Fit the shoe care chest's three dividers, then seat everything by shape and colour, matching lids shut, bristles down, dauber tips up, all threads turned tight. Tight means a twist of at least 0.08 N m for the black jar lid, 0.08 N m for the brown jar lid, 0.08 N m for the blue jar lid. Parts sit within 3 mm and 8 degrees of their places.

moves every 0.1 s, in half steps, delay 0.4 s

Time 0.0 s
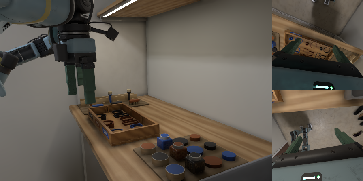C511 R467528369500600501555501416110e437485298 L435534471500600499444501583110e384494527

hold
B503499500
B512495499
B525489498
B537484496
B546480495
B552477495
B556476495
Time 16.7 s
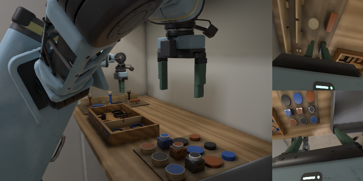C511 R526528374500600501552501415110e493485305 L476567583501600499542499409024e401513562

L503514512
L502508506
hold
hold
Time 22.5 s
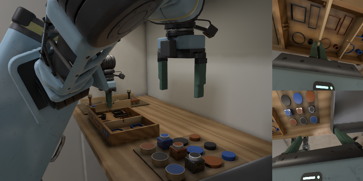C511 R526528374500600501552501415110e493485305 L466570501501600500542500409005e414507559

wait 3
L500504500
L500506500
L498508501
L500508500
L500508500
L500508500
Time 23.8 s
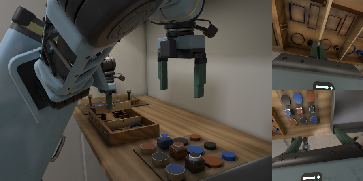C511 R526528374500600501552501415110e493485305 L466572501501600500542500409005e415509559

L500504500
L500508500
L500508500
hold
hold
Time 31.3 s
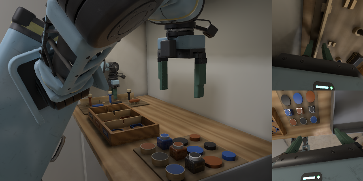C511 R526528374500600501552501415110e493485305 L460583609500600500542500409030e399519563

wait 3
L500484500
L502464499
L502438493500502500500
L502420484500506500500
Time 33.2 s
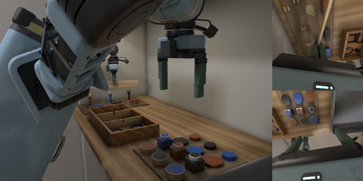C511 R526528374500600501552501415110e493485305 L465554576501600500503500400005e390509562

L517502395498536501500
L517502395500536500500
L517504397499536498500e550486491
L517508397498536501500
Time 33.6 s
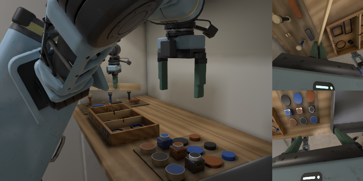C511 R526528374500600501552501415110e493485305 L469555552500600501475501403005e393507562

L516510397498536501500
L517512395498536501500
L517512397500536500500
L517514397500536500500e578488469
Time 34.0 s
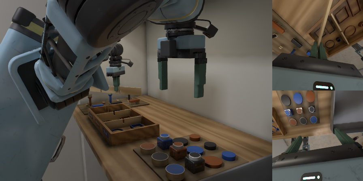C511 R526528374500600501552501415110e493485305 L473555529501600501449501414005e403505561

L517514397499536498500
L515518402500534500500
L514532415498530501500
L511542435498524501500
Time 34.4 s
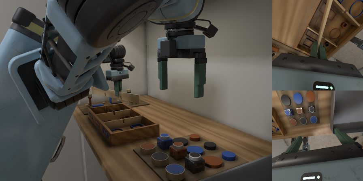C511 R526528374500600501552501415110e493485305 L477558506500600500428500431005e419503557

L506540461499514498500
L502530484499506498500
L500518496
L499510498
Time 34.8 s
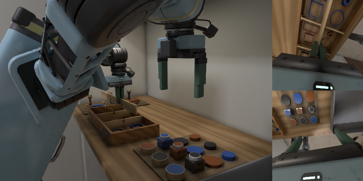C511 R526528374500600501552501415110e493485305 L481563485500600500413500451005e436503548

hold
L500500500
hold
hold
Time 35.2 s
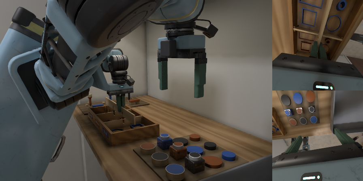C511 R526528374500600501552501415110e493485305 L482570480501600500409501458005e441507545

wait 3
L500502500
L500506500e502496495
L499508498
L500508500
L500508500
L500508500
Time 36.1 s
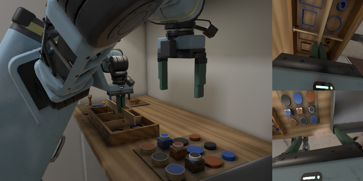C511 R526528374500600501552501415110e493485305 L482570479501600500409501458005e441508545

hold
hold
hold
L500504500
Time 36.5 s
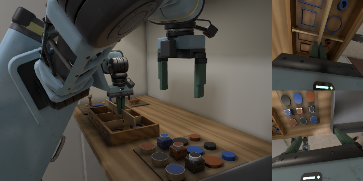C511 R526528374500600501552501415110e493485305 L482572479501600500409501458005e442508545

L500510500
L500508500501500502500
hold
hold
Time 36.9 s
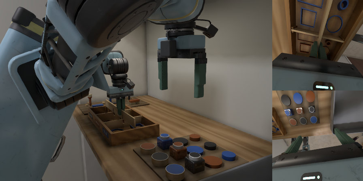C511 R526528374500600501552501415110e493485305 L482573479501600500409501458005e442508545

L500506500
L500512500
L500514500
L500512500
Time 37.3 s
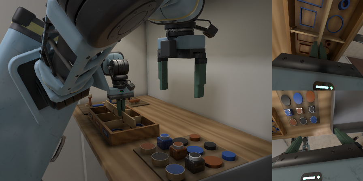C511 R526528374500600501552501415110e493485305 L482574479500600500409500458005e442509545

L500510500
L500508500
hold
L500502500
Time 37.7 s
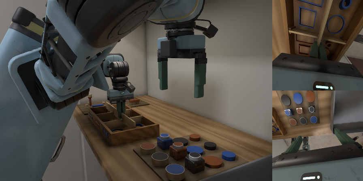C511 R526528374500600501552501415110e493485305 L482577479500600500409500458005e442510545

hold
hold
L500510500
L500520500
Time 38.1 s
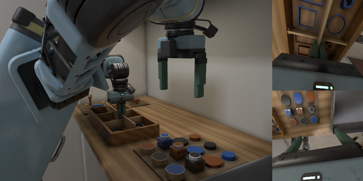C511 R526528374500600501552501415110e493485305 L482578479500600500409500457005e443511545

L500520500
L500514500
hold
hold
L500500500
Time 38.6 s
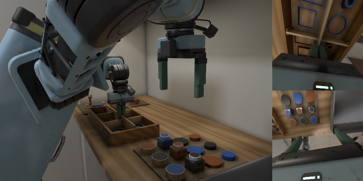C511 R526528374500600501552501415110e493485305 L482580479500600500409500458005e443513545

hold
L500500500500500500519
hold
hold
hold
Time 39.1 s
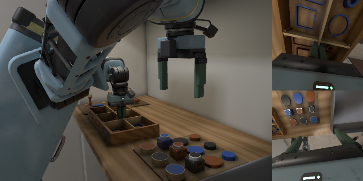C511 R526528374500600501552501415110e493485305 L482582479500600500409500457005e443514545

hold
hold
L500476500
L500450500
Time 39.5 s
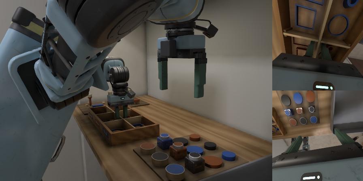C511 R526528374500600501552501415110e493485305 L482582479500600500409500458024e443514545

L500440500e494462500
L500446500e493462498
L500468500e496478500
L500488500
hold
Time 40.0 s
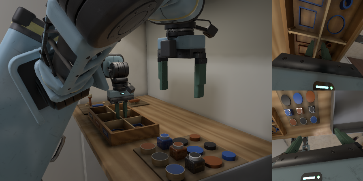C511 R526528374500600501552501415110e493485305 L482575479500600500409500458024e442511545

hold
hold
B498504503
B495512508
B492520513
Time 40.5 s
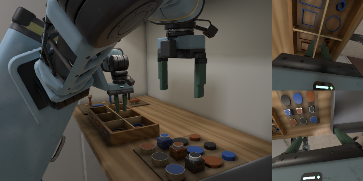C511 R526528374500600501552501415110e493485305 L482569479500600500409500458024e441506545

B490526517
B489529520
B488530521
B489528519
B490524516
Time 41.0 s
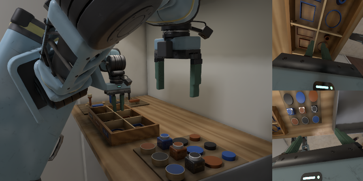C511 R523529379499600501554501416110e491485310 L477569483500600500410500456024e435506548

B493518512
B496510507
hold
hold
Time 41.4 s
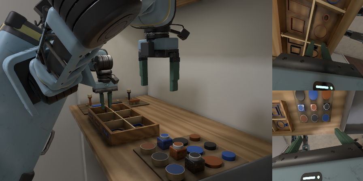C511 R513528395500600501559501419110e486485323 L461569496500600500413500450024e416506558

hold
hold
hold
hold
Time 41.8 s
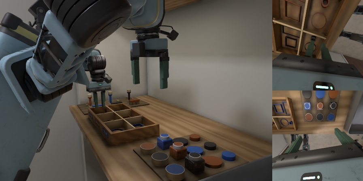C511 R509528401500600501561501421110e484485329 L454569501500600500415500448024e407506561

hold
hold
R504502499
R513504495502504499500
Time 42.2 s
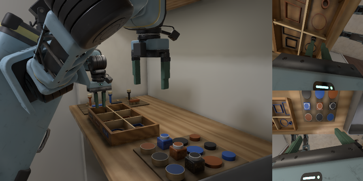C511 R510528401500600501561501421110e484485328 L455569500500600500414500448024e408506561

R525510488504508499500
R540518480504510499500
R551528476506512500500
R557536476506514500500e516560487
R560544477502514499500e520560492
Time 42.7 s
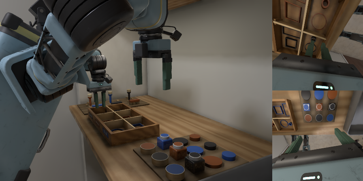C511 R512529400500600502559501419110e484486328 L455569501500600500414500448024e408506561

R562552478500514500500e525564499
R559558481498512501500e527566502
R553560488498510501500e527560509
R546558493496508500500e527552513
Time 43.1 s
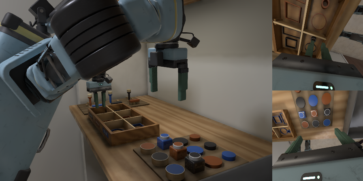C511 R523536395501600506551505414110e487496325 L455569500500600500414500448024e408506561

R540552497494504500500
R531542503494502500500
R523532504496502500500
R513520501496502500500
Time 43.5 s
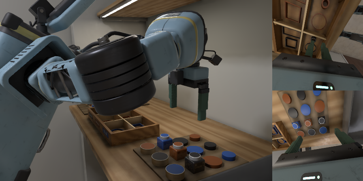C511 R535549391500600505544504410110e492510326 L455569500500600500414500448024e408506561

hold
hold
hold
hold
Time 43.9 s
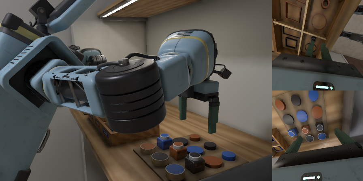C511 R541557392500600501542501409110e497518330 L455569501500600500414500448024e408506561

R499514498500500500460 L497488510500496500500
R498534494500500500460 L494476522500492500500
R494554491502500499460 L487466544500484500500
R492566490502500499463 L480462564500474500500
R493556492 L475468583500468500500
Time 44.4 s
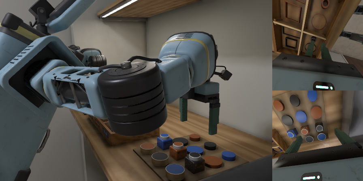C511 R542558392500600500542500409110e498519330 L455569500500600500414500448024e408506561

R496536495 L474476592500466500500
R499520496 L473480596501464502500e414494527
R499510498 L473480595501462502500
L471480595502462499500
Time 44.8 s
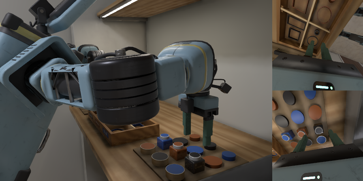C511 R541569390500600500542500409064e495514327 L452562510500600500422500438024e399503566

L471480597502462499500
L471482597500464500500
L473480596501464502500e439502504
L473480595501464502500e449500501
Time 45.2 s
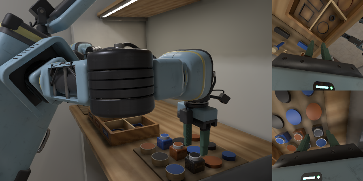C511 R540574389500600501542500409056e494513327 L447558528500600500438500421024e381503571

L472482593502464499500e452502499
L472494588502466499500
L477504578501470502500
L484514553501478502500
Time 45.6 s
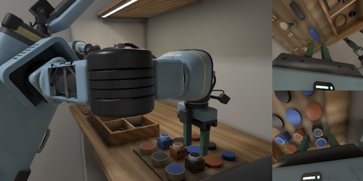C511 R540574389500600501542501409056e494513327 L439553552500600500466500406024e365504573

R500502500 L492514529502488499500
L497510514
L498506507500498500500
hold
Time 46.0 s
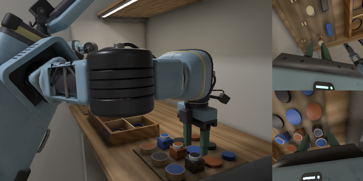C511 R540574389500600501542500409056e494513327 L433552571500600499491499400024e357506573

hold
L500500500
hold
hold
